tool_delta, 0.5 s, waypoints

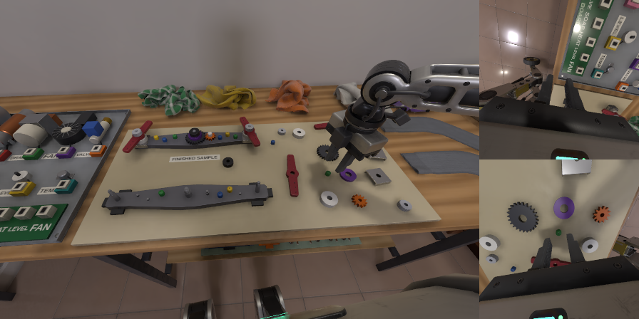R 246 361 301, 0 100 0, 34 0 -94, 30. L -467 254 107, 0 100 0, -7 0 100, 24. Base. Head -10 49. Camera 1269, 0 76 65, 100 0 0

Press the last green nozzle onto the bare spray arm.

R500499513500500500500 L500500501499500500500 B500500500 E500500
